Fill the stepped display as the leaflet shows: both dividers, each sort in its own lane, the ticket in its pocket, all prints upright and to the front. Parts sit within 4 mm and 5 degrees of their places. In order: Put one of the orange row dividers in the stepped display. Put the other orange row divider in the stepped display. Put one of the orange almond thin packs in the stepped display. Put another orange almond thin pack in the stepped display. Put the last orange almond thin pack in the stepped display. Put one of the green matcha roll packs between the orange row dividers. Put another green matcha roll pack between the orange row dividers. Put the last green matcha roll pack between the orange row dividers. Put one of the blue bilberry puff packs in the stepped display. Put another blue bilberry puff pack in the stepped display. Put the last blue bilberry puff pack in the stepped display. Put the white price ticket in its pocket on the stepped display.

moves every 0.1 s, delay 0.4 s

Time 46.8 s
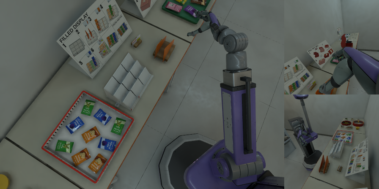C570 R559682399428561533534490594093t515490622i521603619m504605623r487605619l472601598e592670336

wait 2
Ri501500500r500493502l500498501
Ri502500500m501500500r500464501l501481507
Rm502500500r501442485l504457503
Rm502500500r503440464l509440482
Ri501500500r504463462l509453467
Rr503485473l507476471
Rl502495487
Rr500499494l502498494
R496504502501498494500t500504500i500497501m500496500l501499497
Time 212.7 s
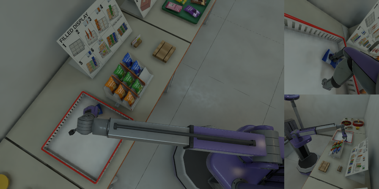C570 R437765308517598490467515593068t515506622i524589623m506589623r492531578l482533570e466713286

R501486501
R500485507499500506500
R500488513499500511500
R501490518500501515500
R500491518500501516500
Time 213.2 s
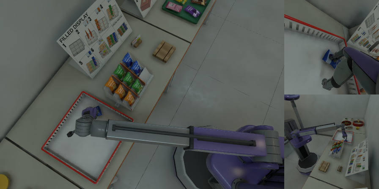C570 R436762307517598490467515593068t515506622i524589623m506589623r492531578l482533570e465711285

R500491518500500516500
R500492517500500515500
R501494511500500510500
hold
R501498501
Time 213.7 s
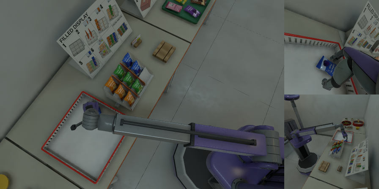C570 R434758315495599489464508593068t515506622i524589623m506589623r492531578l482533570e476709292

hold
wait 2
R503510500t500502500i500498500m500498500
R504520499500499501500t500505500i499500500l501500500
R504524499t501513499i500496500m500494499r500499497l501499498
R502520499t500501500i500499500m500499500r499500500l500500501
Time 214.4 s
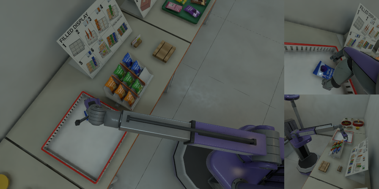C570 R434757318486598489464505593068t515506622i524589623m506589623r492531578l482533570e479709295

R501515500t500496500m500501500l500500501
R501511500r500500501
R502507500t500497500
hold
R501499500
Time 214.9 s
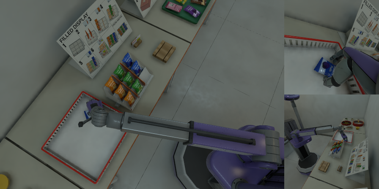C570 R435766317485598489463505593058t515513622i524586623m506585623r491531578l482532570e481718294

hold
hold
Rt502515500i497487500m498490501
Rt503522500i498491501m497492502
Rt502520499i499493500m498492501
Ri500493500m498492501
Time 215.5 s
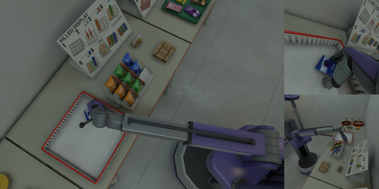C570 R435768317485598489463505593064t515508622i524587623m506587623r491531578l482532570e481719294

Ri500490500m498491500
Rt500501500i500493500m498491500
R501500500i499492499m500489498
hold
hold
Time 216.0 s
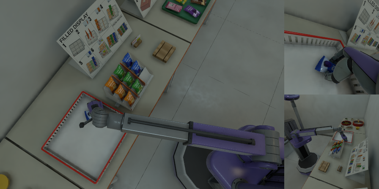C570 R435768317485598489463505593031t518529622i522575624m503576625r491531578l482532570e481719294

Ri500498500m500496500
Rm500497500
hold
hold
hold
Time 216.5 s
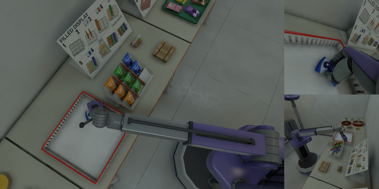C570 R435768317485598489463505593023t518528622i521566623m503565623r491531578l482532570e481719294

R501494500
R501487500
R502476500502499499500
R504467501505495499500m500499499
R511452503511488499500
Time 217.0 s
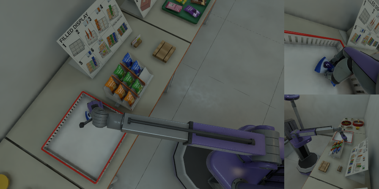C570 R435768317485598489463505593022t518528622i521566623m503564623r491531578l482532570e481719295

R519441506516481501500
R528436510518475504500
R535440515517471507500
R542448521516469509500
R544456525514469510500
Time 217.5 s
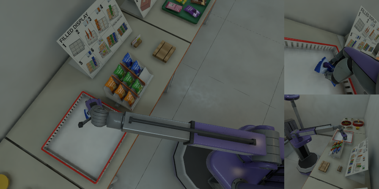C570 R437753318487599497454497588022t518528622i521566623m502564623r491531578l482532570e487705293

R544468528512470508500
R541477530511472506500
R538486531511474503500
R536492532511476500500
R535497533511476498500
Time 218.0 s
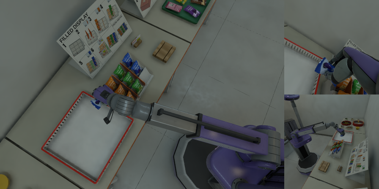C570 R454727328472595514420469552022t518528622i521566623m502564623r491531578l482532570e519694305

R535501534512475497500
R535505535515473497500
R536509535517473498500
R536513535519473499500
R535515534521473501500
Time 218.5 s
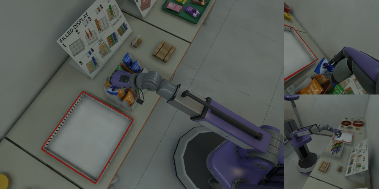C570 R471722343464592518408462508022t518528622i521566623m502564623r491531578l482532570e539693326

R533517532524474504500
R532519529526476506500
R531522527527477509500
R529523524527479510500
R528525521528480512500
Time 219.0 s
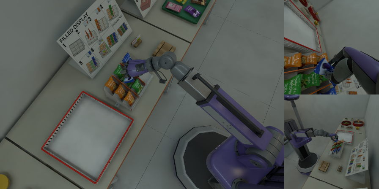C570 R488727360454584529416469455022t518528622i521566623m502564623r491531578l482532570e553699347

R525526517527481513500
R521527511521485511500
R515525506514491507500
R509516502508496503500
R504506501
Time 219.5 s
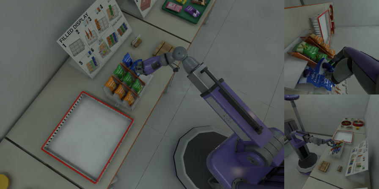C570 R501738372429557541443487419021t518528622i521566623m502563623r491531578l482532570e568715358

hold
hold
hold
R501499499
R502506497
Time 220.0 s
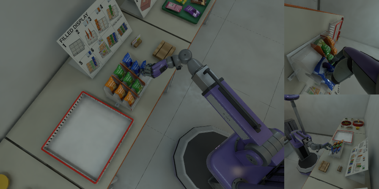C570 R505746375419543541454498411021t518528622i521566623m502563623r491531578l482532570e572722360

R503519493
R505527491500500499500
R506527491
R506522493
R505518495
R504512497
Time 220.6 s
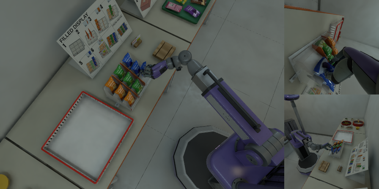C570 R506750373420543541454498411021t518528622i521566623m502563623r491531578l482532570e573727357

R502506498
hold
hold
hold
Rt499494500i500506501m501507500
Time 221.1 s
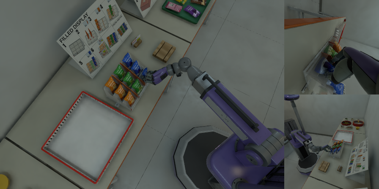C570 R508760370420544541454499411021t518528622i521566623m502564623r491531578l482532570e575734355

Rm501508500
Ri500506500m501508500
Ri500506500
Ri500506500
hold
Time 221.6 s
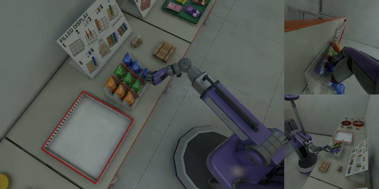C570 R508760370420544541454499411028t517525622i521569624m503567623r491531578l482532570e574734355

Ri501506500
R501499500
hold
hold
hold
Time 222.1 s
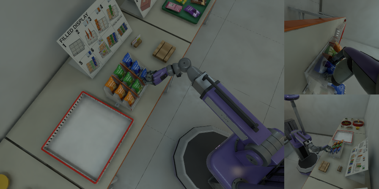C570 R508760370420544541454499411037t517522622i521575624m504573623r491531578l482532570e574734355

R503497497t498499499i502501499m503501500
R506494496t498496500i503504499m503503500
R509490494i503503498m502503500
R511489494i502503499
R511489494t500499500
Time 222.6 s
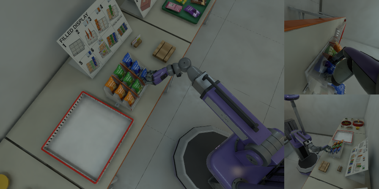C570 R508760370420544541454499411037t516522622i522575624m504574623r491531578l482532570e575733355

R510490495
R506493497i499499501
hold
R501499500
hold
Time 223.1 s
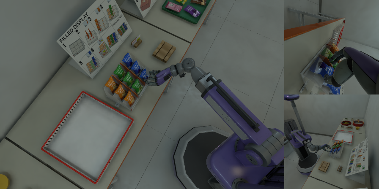C570 R512755367420544541454499411043t515519622i525578622m506576623r491531578l482532570e579730352

hold
R507490496500499497500t500501500
R513481493499499493500
R512482492498498487500
R506491495498497483500
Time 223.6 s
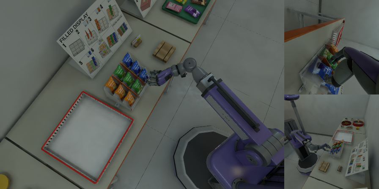C570 R513755367420544541454499411043t515519622i524577623m506576623r491531578l482532570e579729352

R496508502499497484500
R490520506500497489500
R491519506500498494500
hold
R500501500
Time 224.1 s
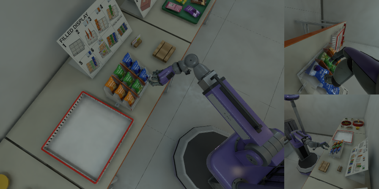C570 R516751365429560537458506410042t515519622i524577623m506576623r491531578l482532570e577718352

hold
hold
hold
R500499501
R499500502
R497501503
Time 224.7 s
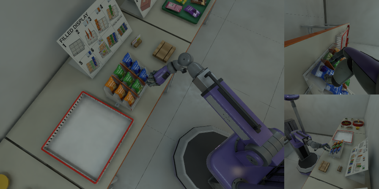C570 R514756366432564536460508409042t515519622i524577623m506576623r491531578l482532570e572721355

R496502503501499500500
R496502503
R496502503
R496502503
R496502503
R496502503
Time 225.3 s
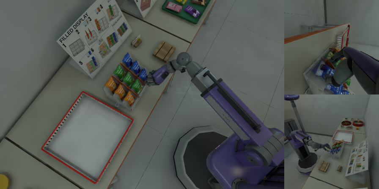C570 R512757367432564536460509409042t515519622i524577623m506576623r491531578l482532570e571721356

R496502502
R496502502
R496502502
R496503503
R496503503
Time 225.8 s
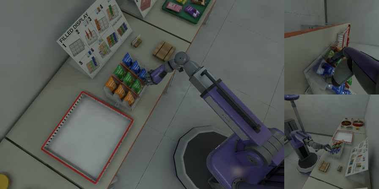C570 R510759369432564536460509409041t515519622i524575623m506576623r491531578l482532570e568722358

Rm500504501
Rm500506502
hold
Rm500507502
Rt500502500i499499500m499505501
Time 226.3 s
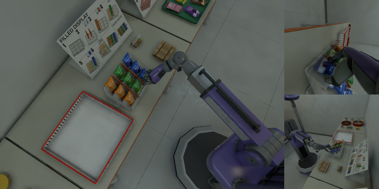C570 R508760370432564536461509409040t515519622i524576623m506572622r491531578l482532570e567723359

Rt501510500i498494500m498494500
Rm497494501
Ri499494500
Ri499494500
Ri499494500
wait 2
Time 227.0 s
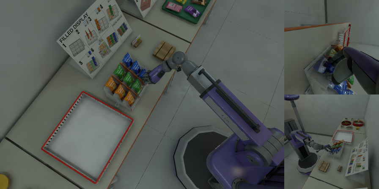C570 R508760370432564536461509409027t516527622i522571623m503568623r491531578l482532570e566724359

hold
Ri500499500
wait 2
R500497501501501504500
R500494503503501507500
R501493504504501511500
R502495505505501512500
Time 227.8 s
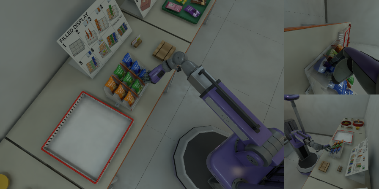C570 R508760370432564536460509409024t516528623i521566623m503567623r491531578l482532570e567724359

R502498504504501511500
R502500502503501508500
R502502500502500505500
R502504500
R502504500
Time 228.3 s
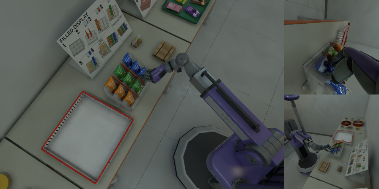C570 R508758372424550541458508410024t516528622i521566623m503567623r491531578l482532570e571727358

R502503500
hold
hold
hold
hold
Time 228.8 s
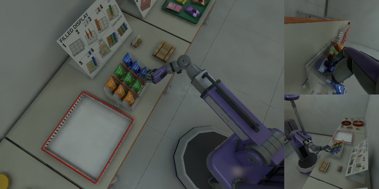C570 R508759372421546541457508410023t516528622i521566623m503567623r491531578l482532570e573730357

hold
R501500500
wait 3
R500500500t500494500i500506501m501505500
Rm501506499
Ri500506500m501506499
Ri500506500
Ri500506500
hold
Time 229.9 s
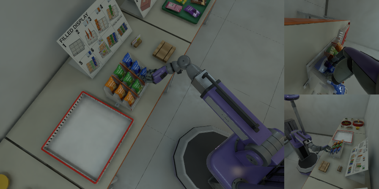C570 R508760372421546541457508410032t516524622i521571624m504571623r491531578l482532570e573730357

hold
hold
hold
R504496499t499496499i503509499m502503500
R506493497i503505499
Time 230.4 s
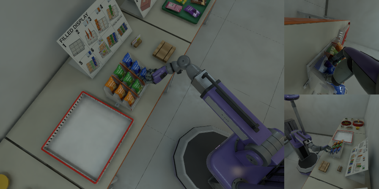C570 R508760372422546541457508410039t516522622i521578624m504574623r491531578l482532570e573730357

R509490495i502500499
R511489494t500499500i501494499
R511489494t500507500i500503500m500497500r500500499
R510490495t501517497i499499501m500491499r500499496l501500497
R506493496t500499500i500499500m500501500r500500499l501500500
Rt500493501i500494500m500503501
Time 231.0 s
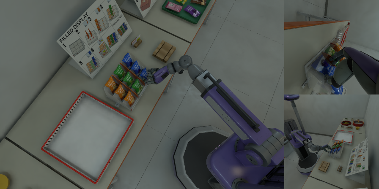C570 R511757370422546541457508410045t515518622i524580623m506577623r491531578l482532570e576728355

R501499500m500505501
hold
hold
R506492503494505496500t500504500i500493500m500496500
R512485508488510491500t500508500i500491500m500492500
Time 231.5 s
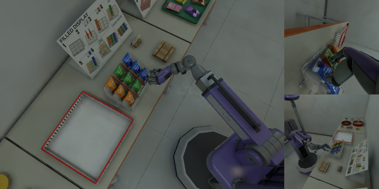C570 R513754369422546541457508410042t515520622i524577623m506576623r491531578l482532570e578726354

R514480520481517487500t500506500i500490500m500489500
R511482532476522484500t500505500m500494500
R508484542473525484500t500504500m500496500
R505487548473528486500t500504500
R500490551476530491500t500504499i500497499m500496499
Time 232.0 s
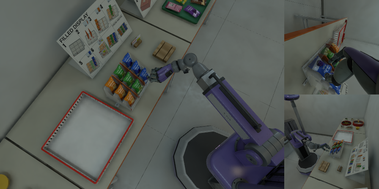C570 R517750372432560543447500415028t515525622i524568623m506569623r491531578l482532570e579719355

R495492553478533495500t500502500i500500499m500499500
R489495553481536500500i500501500m500501500
R485497550484537504500
R480499547486538507500m500501500
R475500547487538507500
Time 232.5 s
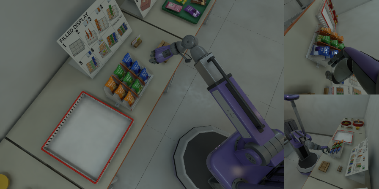C570 R519746395465588534413484453018t515530622i523563623m506564623r491531578l482532570e573708374

R472501545486537504500
R470501544484535501500
R470502542483533497500
R470503540483530495500
R474502534486524495500
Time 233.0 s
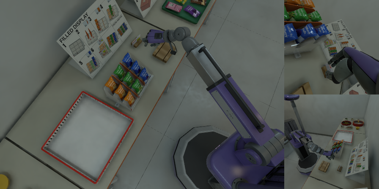C570 R509746419479594526405473518020t515530622i524565623m506565623r491531578l482532570e561709384

R480501525490516497500
R490500513495508498500
R497500504
hold
hold
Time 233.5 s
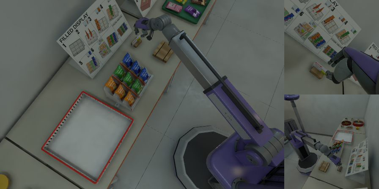C570 R497748436492599506422490562020t515530622i524565623m506565623r491531578l482532570e540704399

R501499500
B500502500
B499507500
B499510500
B499507500
hold
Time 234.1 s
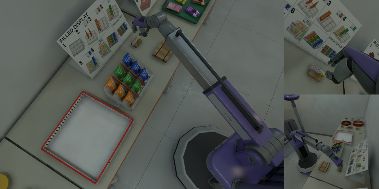C570 R496748438493600505424491564020t515530622i524565623m506565623r491531578l482532570e538704400

hold
hold
hold
R500503499
R500507499
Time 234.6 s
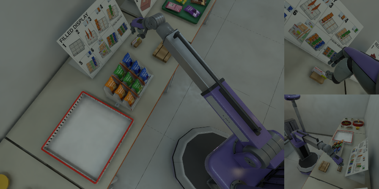C570 R494748436493600505424491564020t515530622i524565623m506565623r491531578l482532570e536704398

R500507499
hold
hold
hold
hold
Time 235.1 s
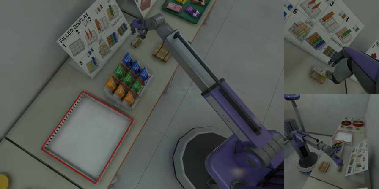C570 R493750435493600505424491564020t515530622i524565623m506565623r491531578l482532570e536706398

hold
hold
R502498499
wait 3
R502508499
R502517499501499500500
R502521499
R502518499500499500500
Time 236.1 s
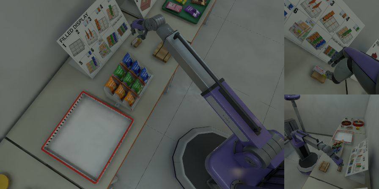C570 R493750435493600505424491564020t515530622i524565623m506565623r491531578l482532570e536706398

R502514499
R501511500
R501507500
hold
hold
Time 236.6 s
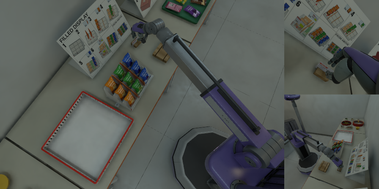C570 R494759435493600506423491563020t515530622i524565623m506565623r491531578l482532570e537713398

hold
Rt500507499i499499500m499498500
hold
Rt501507499i499498500
Rt501507498m499498500
Rt501507498i499498500
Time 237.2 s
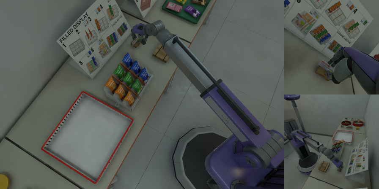C570 R494761435493600506423491563018t515532622i523565623m506565623r491531578l482532570e537715398

Rt501506498i499498499m499498500
Rt501505499i499497500m499498500
Rt501505499
Rt501505499m500498500
Rt501505499i500498500
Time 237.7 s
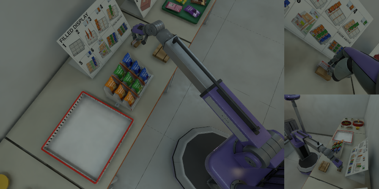C570 R494761435493600506423491563004t517543619i522562623m504562623r491531578l482532570e537715398

Rt501506498
Rt501507497i500497499
Rt500508496
Rt500508496m500498500
Rt500508496
